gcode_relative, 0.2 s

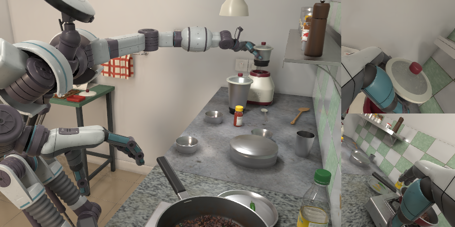R 403 -503 1135, 43 18 -88, 81 34 47, 119, tips 21 -14 152, 30 130 154, 6 130 155. L 966 780 1189, 83 -23 -51, -27 -96 0, 85, tips 19 -1 154, 30 -106 155, 5 -106 154. Base. Camera 596 -1102 1523, -8 93 -36, 100 10 1

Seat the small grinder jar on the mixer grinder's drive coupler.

T2 G91 G1 X0.0 Y0.0 Z0.0 A0.0 B0.0 C0.0 S69.9
